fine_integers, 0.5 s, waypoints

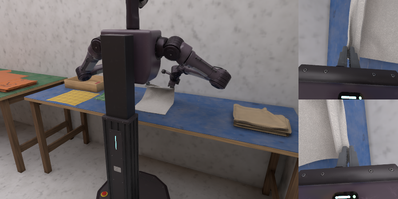R 478 -97 134, 63 32 -71, 76 -7 64, 4. L 479 102 135, 60 -38 -71, -76 0 -65, 5. Base. Camera -960 -540 576, 86 38 -35, 40 -92 0
47806,-9691,13406,18541,19523,10476,425,47865,10205,13465,-17793,20481,-10760,476,0,0,0

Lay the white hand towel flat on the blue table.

53282,-9907,7090,22427,21609,7365,473,53287,10145,7066,-21576,22769,-7259,520,9,1,0
